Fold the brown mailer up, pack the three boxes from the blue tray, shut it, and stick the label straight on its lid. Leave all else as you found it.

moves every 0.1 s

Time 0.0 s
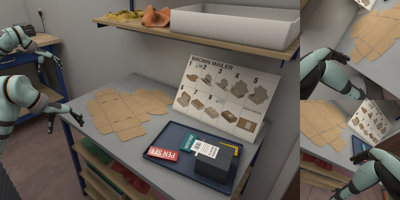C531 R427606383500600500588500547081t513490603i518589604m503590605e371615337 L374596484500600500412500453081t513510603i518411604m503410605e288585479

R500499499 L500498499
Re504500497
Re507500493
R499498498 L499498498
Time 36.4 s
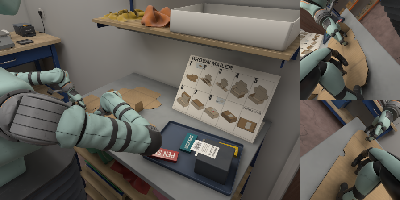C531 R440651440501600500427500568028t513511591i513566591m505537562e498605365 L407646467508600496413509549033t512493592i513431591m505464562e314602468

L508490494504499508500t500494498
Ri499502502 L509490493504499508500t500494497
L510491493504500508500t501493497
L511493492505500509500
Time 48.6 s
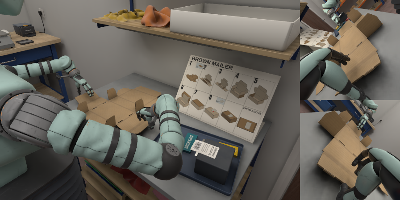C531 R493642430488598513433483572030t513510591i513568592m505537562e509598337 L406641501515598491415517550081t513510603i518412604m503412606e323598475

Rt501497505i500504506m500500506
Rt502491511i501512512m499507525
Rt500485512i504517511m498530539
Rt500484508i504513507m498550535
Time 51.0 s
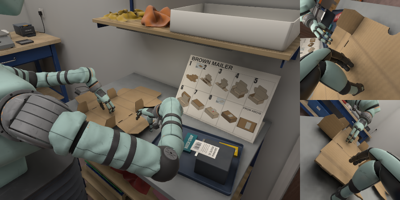C531 R493642432479596519430472566079t513495605i517584606m503588605e507601339 L444643463509599514418500558041t513488605i518434606m503434605e350606475

R500501505507495506500t500503500i500499500m500499500 L500513497m500501500
R499499502503498502500t500514502i500492501m500496500 L498510500t500490499i500508499m500503499
R491499506502500503500t500501500i501500500m500498500 L498508500t501481496i499514497m500507498
R481500514505500506500t500504501i500497500m500496500 L498511501t502479495i500515497m500508498
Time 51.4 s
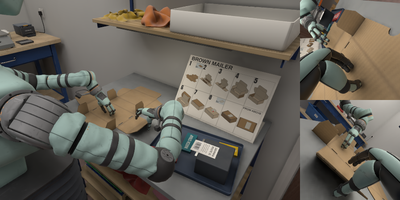C531 R490642435470592526431460560067t513502606i518580606m503583605e505605341 L445647462511598513418501558024t513476603i517438604m503439604e350609473

R476501520505500506500t500510501i500492501m500494501 L498512502501500501500t500505501i501499501m500499501
R476501521503500503500t500495498i500502499m500499500
R478501518501500501500t500493498m500501500 Li502495502
R482500514t500488497 Lt499513502i502495502
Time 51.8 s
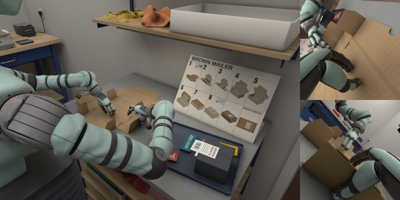C531 R480643443466589529432455558073t512496604i518581606m503581605e501610347 L445647462512598514418502558025t513476603i517438604m503437605e350609473

R488496510499500499500t501493498m500502500 Lt499514502i502495502m500499500
R492490507497500497500 Lt499515501
R492485507495500495500 Lt500515501i502494502
R490484508494500493500t501505501 Lt500514501
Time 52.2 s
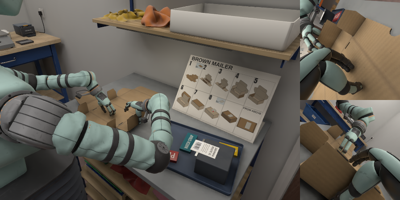C531 R478640445470592525430461560081t513488602i518582605m503583605e502607350 L445647462512598514418502558034t512484604i517439605m503436605e350609473

R488485510493500492500t501508502 Lt501511501i502493502
R486486511493500492500t501510502e509478517 Li502492502
R486488512493500492500t501512503e506480518 Lt502505500
R485491512494500493500t501514503e502485519 Lt502502500i503491501
